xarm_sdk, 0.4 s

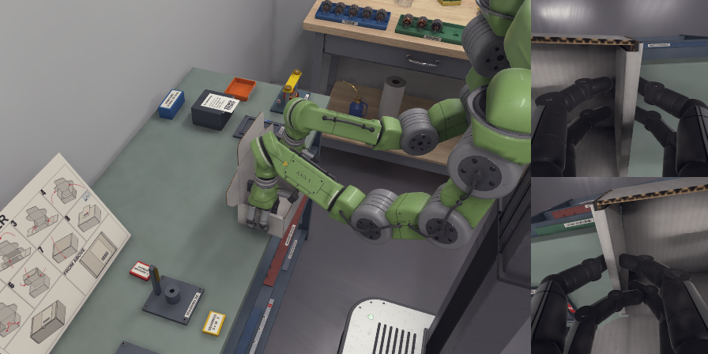R 521 -111 920, 19 -15 -97, 19 98 -11, 3, tips 18 -14 146, 18 6 144, -18 17 148, -18 17 129. L 521 75 885, 1 7 -100, 6 100 7, 18, tips 19 19 144, 18 -15 143, -18 -16 143, -18 19 144. Base. Camera 252 901 1921, 22 -68 -70, -95 -33 2
right.set_servo_cartesian([521.3, -110.9, 919.8, -173.4, 12.5, 170.7])
right.set_gripper_position(22)
right.move_thumb(18.2, -13.6, 145.6)
right.move_index(18.4, 5.7, 143.7)
right.move_middle(-18.4, 17.4, 148.1)
right.move_ring(-18.4, 17.4, 129.4)
left.set_servo_cartesian([521.5, 74.8, 885.5, 176.0, 0.3, 176.7])
left.set_gripper_position(121)
left.move_thumb(18.8, 18.8, 143.7)
left.move_index(18.4, -15.1, 143.2)
left.move_middle(-18.4, -15.5, 143.3)
left.move_ring(-18.4, 18.9, 143.9)
base.move(0.0, 0.0, 0.0)

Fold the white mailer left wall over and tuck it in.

right.set_servo_cartesian([518.3, -112.7, 904.6, -173.1, 11.3, 170.6])
right.set_gripper_position(0)
right.move_thumb(18.6, 6.7, 135.5)
right.move_index(18.4, -18.7, 128.9)
right.move_middle(-18.4, -20.1, 127.7)
right.move_ring(-18.4, 20.0, 133.3)
left.set_servo_cartesian([522.2, 75.0, 884.0, 176.0, 0.2, 176.6])
left.set_gripper_position(230)
left.move_thumb(18.8, 24.3, 146.2)
left.move_index(18.4, -25.3, 146.3)
left.move_middle(-18.4, -24.0, 145.8)
left.move_ring(-18.4, 24.5, 146.3)
